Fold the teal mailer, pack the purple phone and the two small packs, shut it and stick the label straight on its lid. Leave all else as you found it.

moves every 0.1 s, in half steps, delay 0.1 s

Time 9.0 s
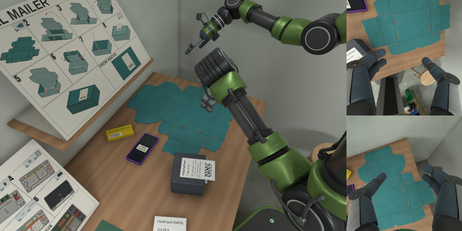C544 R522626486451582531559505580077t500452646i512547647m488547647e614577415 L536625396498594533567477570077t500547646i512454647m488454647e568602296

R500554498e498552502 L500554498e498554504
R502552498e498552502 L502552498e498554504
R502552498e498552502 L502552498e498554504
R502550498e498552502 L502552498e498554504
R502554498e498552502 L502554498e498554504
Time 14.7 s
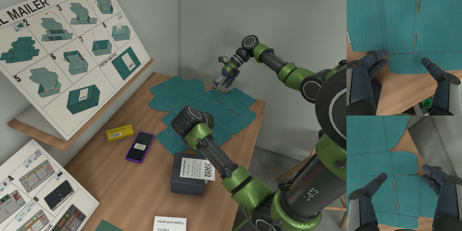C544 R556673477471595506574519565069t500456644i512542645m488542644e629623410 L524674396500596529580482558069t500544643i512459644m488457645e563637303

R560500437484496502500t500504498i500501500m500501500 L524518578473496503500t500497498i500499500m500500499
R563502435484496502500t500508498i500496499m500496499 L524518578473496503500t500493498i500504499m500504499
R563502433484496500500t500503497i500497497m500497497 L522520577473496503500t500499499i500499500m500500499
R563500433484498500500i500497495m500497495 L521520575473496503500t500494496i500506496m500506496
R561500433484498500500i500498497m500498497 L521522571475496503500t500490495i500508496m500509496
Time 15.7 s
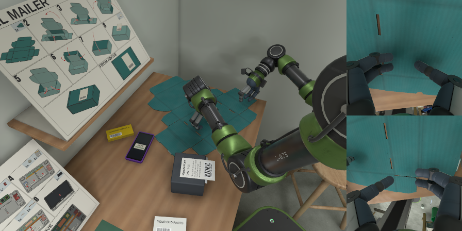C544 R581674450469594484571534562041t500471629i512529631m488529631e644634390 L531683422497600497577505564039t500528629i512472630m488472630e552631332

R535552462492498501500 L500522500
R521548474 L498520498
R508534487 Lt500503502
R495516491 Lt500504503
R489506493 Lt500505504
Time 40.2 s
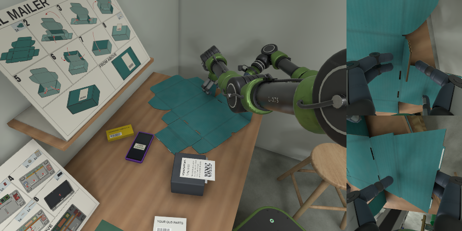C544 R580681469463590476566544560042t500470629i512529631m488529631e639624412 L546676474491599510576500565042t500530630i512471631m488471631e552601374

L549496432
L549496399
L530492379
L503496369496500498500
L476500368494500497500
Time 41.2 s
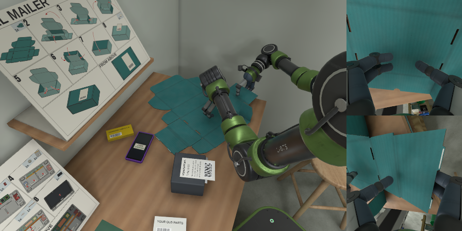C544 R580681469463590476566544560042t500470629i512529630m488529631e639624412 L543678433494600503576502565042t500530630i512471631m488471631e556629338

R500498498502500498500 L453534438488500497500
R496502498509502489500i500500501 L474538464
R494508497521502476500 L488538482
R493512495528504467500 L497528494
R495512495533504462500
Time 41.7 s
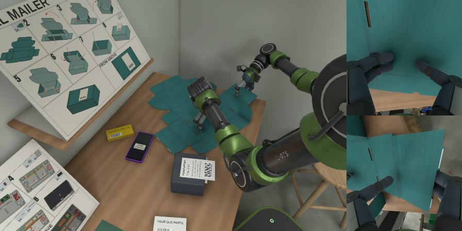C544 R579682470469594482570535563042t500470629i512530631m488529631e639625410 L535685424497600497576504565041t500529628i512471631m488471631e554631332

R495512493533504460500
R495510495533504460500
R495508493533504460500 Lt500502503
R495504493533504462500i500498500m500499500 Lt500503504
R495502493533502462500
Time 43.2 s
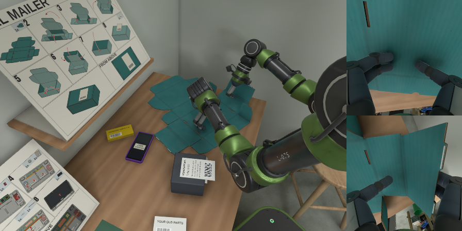C544 R574674465506599515576486563043t500469630i512530631m488529631e632629397 L535685424498600498576503565041t500529629i512471631m488471631e553631332

R454448462472496531500
R449454457472498531500i500497499
R446460453474498529500 Lt500506504
R444470451477498525500i500497500
R444480451481498522500m500498499
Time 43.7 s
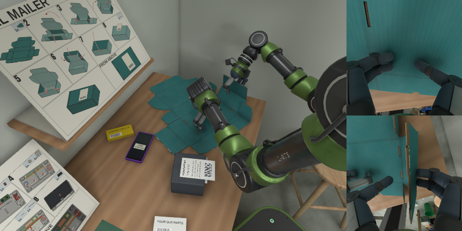C544 R564664456484599496575515565042t500470630i512529630m488530631e632628399 L535684424498600498576503565041t500529630i512471631m488471631e553631332

R449488455486498518500 Lt500506504
R454494462488498515500m500499500 Lt500506504
R467498474m500501501 L499518496
Lt500506504
Ri500499500
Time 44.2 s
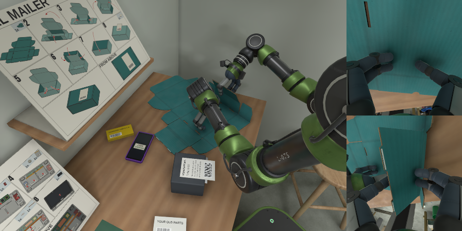C544 R555662448474596486571529564041t500470630i512528630m488529631e631629398 L535684424498600498576503565041t500530630i512471631m488471631e553631332

R498500498
Ri500500501 Lt500506504
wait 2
Ri500501500 Lt500507504
R500502500
R500504502
hold
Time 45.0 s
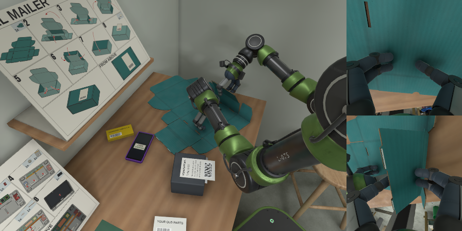C544 R554662448473595486571529564042t500470630i512528631m488529631e631629398 L535684423498600498576503565042t500530630i512471631m488471631e553631332

hold
Rm500500499
Lt500506503
hold
hold
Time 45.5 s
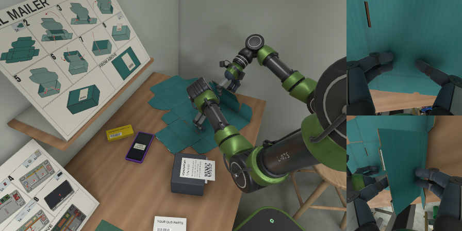C544 R554662448474595486571529564042t500470630i512529631m488529630e631629398 L535684423498600498576503565042t500530630i512471631m488471631e553631332

R523500513500502500500
R547502524500504500500m500500501 Lt500506504
R574508523498504502500
R588514509498502504500 L500514498
R599522484495500505500 L500494498
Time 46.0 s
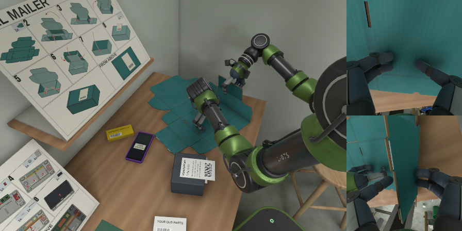C544 R562663451473595486572530562042t500470630i512529631m488529631e634629398 L535685423498600498576503565042t500530629i512471631m488471631e553631332

R603524465495498507500 L499474494
R604516445495498509500 L493468479502500498500
R591502433499498510500 L487468462509500493500t500501500
R542494439508500497500 L481478447514500488500t500496497
R486494454517502480500 L477484441514500484500t500495497
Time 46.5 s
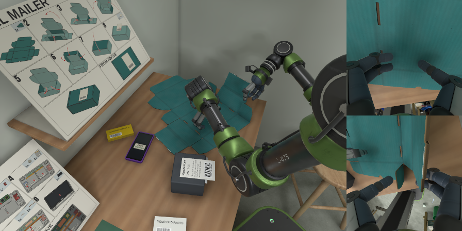C544 R582666443467593484570536562042t500470630i512529631m488529631e646635386 L533680420500600500576500565047t500535633i512471631m488471631e553632330

R440496468522502467500 L475488442514502484500
R423498474525502461500 L475490444514502484500t500498499
R420498478527502461500 L475490444516502484500
R420502478525502463500 L477488443516502484500
R419518490520502468500 L477488441516500484500
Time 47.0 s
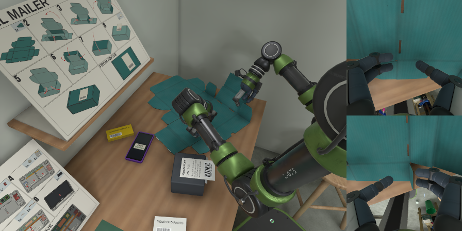C544 R571666437490599500576508565042t500470630i512529631m488529631e642635382 L529678408511599511576484563042t500531630i512471631m488471631e554635319

R417542506513502473500 L477488443514500486500
R422570526502502484500 L477490443514500486500
R432584540495502495500 L477492445514502486500
R455580537492502501500 L484508452512502487500
R475566523 L491524461509502491500
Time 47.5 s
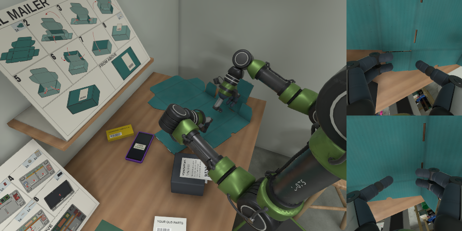C544 R555677440505600505577493564042t500470630i512529631m488529631e630631389 L524675397522595522574469560042t500531630i512471631m488471631e556636311

R491550511 L496538467507500493500
R498540504 L498540471505500495500
R502526500500500502500 L499534480
L501524490
Rt500498502 L506514503
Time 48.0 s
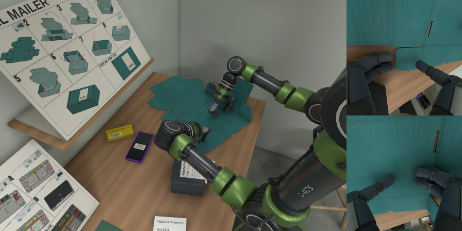C544 R553685442503600503577496564040t500472628i512529631m488529631e627629392 L523682391527593526572463558042t500531630i512471631m488471631e558637307

L511506509500500500500
Rt500497503 L516504514
Rt500496504 L517502512
L513496510m500500501
Rt500495505 L507488505
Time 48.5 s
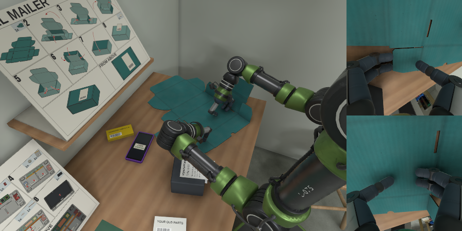C544 R552685442502600502577497564040t500472627i512529631m488529631e627629392 L525683392526593526573463558043t500531630i512471631m488471630e559637307

L507476505m500501501
Rt500494505 L509464507
L513458510
Rt500493505 L516456514i500503499m500503500
L520458517i500504499m500504499
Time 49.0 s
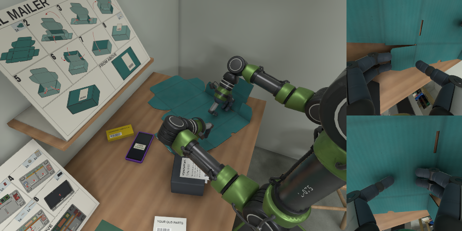C544 R552685442502600502577497564040t500472628i512529631m488529631e627629393 L526677393526593526572463558045t500531630i512469631m488468632e559637307

Rt500492505 L524462519m500505499
L526468521i500505499m500506499
L526478519
Rt500491505 L520488517i500504499m500505500
R504518499 L513496510
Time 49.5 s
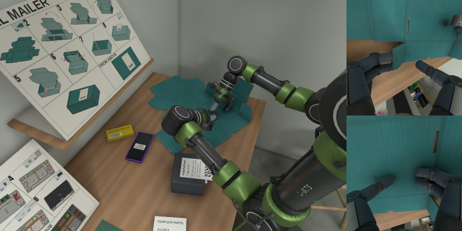C544 R553685443502600502577497564040t500472629i512529631m488529631e627629393 L530670396526593526573463558042t500531630i512472630m488471630e559637308

Rt500491505 Li500501500m500503501
Li500500501m500502502
Rt500490505
Li500498502m500501503
Lm500500503
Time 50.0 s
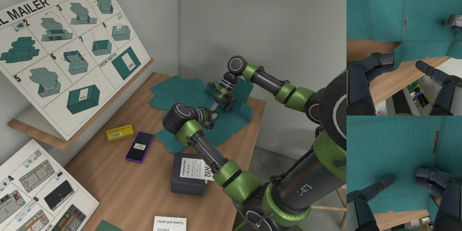C544 R553685443502600502577497564040t500471629i512529631m488529631e627629393 L530669397526593526573463558040t500531630i512474629m488473629e559637308

Rt500489505 L495508495500500500500i500497502
L478514481498500504500i500497502m500499503
L464530469496500503500i500497502
Rt500489505 L456550464i500498500
Rt500489505 L462564469500500500500i500500499m500499499
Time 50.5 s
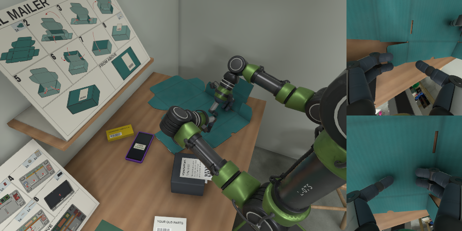C544 R553685443502600502577497564041t500471629i512529631m488529631e627629393 L527672394525594524573465558042t500531630i512471632m488472632e559637308

Rt500489505 L478566483502500496500
L504552502504500497500
Rt500488505 L533534526
L546504536
L542468534
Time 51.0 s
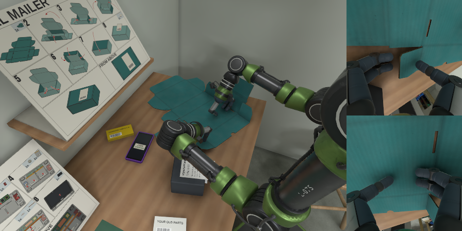C544 R553685443502600502577497564041t500471629i512529631m488529631e627629393 L526683393527593526573463558042t500531630i512471631m488471631e559637307

L536446531
L538436533
L548446538500500498500
Rt500488505 L557460546
L560482550
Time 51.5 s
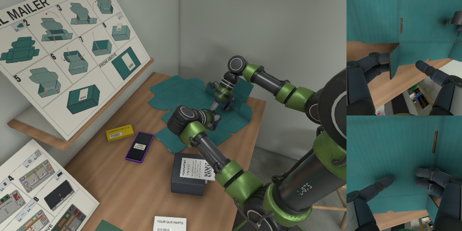C544 R553685443502600502577497564041t500470629i512529631m488529631e627629393 L535673400526593526573463558043t500531630i512470631m488471631e560637308

L562502552
L558522548
L551536541m500501499
L538544531m500502499
Rt500487505 L527544522
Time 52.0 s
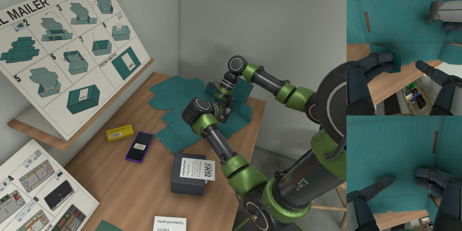C544 R553685443502600502577497564042t500470629i512529631m488529631e627629393 L547675410527593525573463558043t500531630i512471631m488470631e560637310

L508522513
L485486504
L455458502
L423448502
L397458505
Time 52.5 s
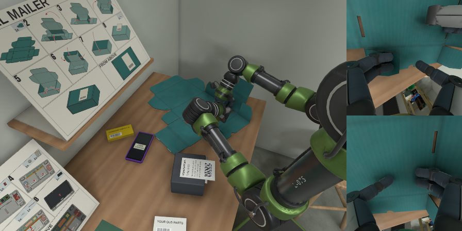C544 R553685443502600502577497564042t500470629i512529631m488529631e627629393 L545675412527593526573463558042t500531630i512471631m488472630e559636312

L376476504m500499501
L391490504
L429498501
hold
L492500499
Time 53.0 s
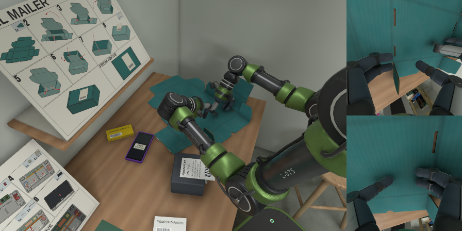C544 R553685443502600502577497564042t500470629i512529631m488529631e627629393 L525671413528593526572462558043t500531630i512471631m488471631e550634321

hold
Rt500488506
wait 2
L500500502
Rt500487505 L499502504
hold
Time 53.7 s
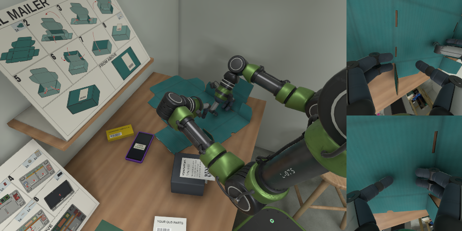C544 R553684443501600502577498564042t500470630i512529631m488529631e627629393 L525671413527593526573463558043t500531630i512471631m488471631e549634321

hold
hold
L462504517502500502500
L425506537505500505500
L393508551507500505500
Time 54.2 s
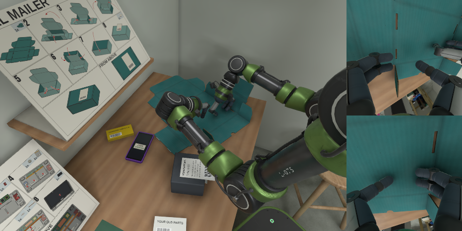C544 R553684443501600502577498564042t500470630i512529631m488529631e627629393 L522672415526593526573463558043t500531630i512471631m488471631e549633322

L384510556507500505500
L382510556507500505500
L386514554507500507500
L405540546
L427564535503498504500
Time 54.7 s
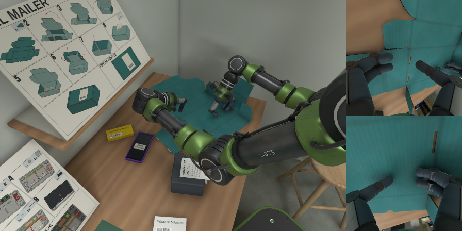C544 R553684443501600502577498564042t500470630i512529631m488529631e627629393 L498674427524592531574462555043t500531630i512471631m488471631e533624336

L457562523
Rt500487504 L482542512
L501520508
L511508507
L517508510
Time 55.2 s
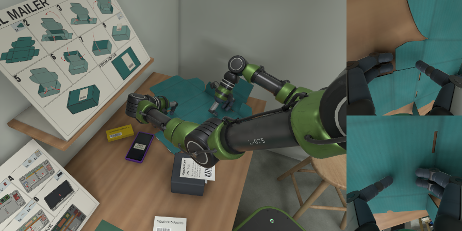C544 R553685443501600502577498564042t500470630i512529631m488529631e627629393 L491683431522592532574463556043t500531630i512471631m488471630e524616343

L519506512
L515500508502500498500
L510490503502500496500
L510478503505502493500
L509466505507502491500
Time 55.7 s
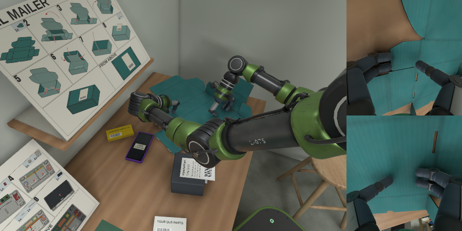C544 R553685443502600502577497564042t500470629i512529631m488529631e627629393 L493682432522592532574463556045t500531630i512468631m488468631e525617343

L513456508509502491500m500504500
L517454510509502491500m500506499
Rt500487505 L523456513507502489500m500508498
L526460517507502489500m500510498
L528468520507502489500m500511498
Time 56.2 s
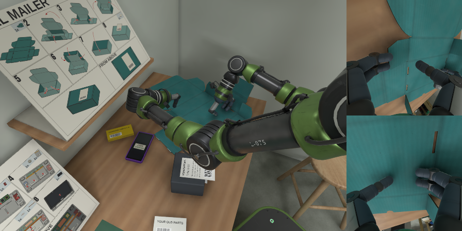C544 R553685443502600502577497564042t500470629i512529631m488529631e627629393 L495673434528589537573456552046t500531630i512471631m488465631e525618342

L528476518m500511498
L523488513505500495500m500510500
Lm500506501
Lm500502502
Lm500498503
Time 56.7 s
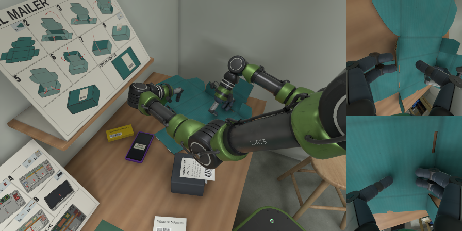C544 R553685443502600502577497564042t500470629i512529631m488529631e627629393 L498668437531586540571451550039t500531630i512471630m488478627e526618343

Lm500496504
Lm500494505
L495510491498500500500m500493505
Rt500487506 L479514477496500501500m500491505
L464532467493498507500m500491505
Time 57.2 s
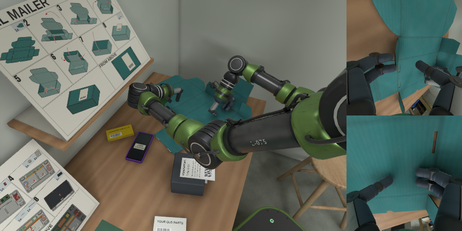C544 R553685443502600502577497564042t500470629i512529631m488529631e627629393 L497668436531587539571452550040t500531630i512471630m488476629e526618343

L458556462491498511500m500492504
L468568470488496515500m500498500
Rt500487505 L482570484488498513500m500501498
L507558505491498511500m500503497
L533538526
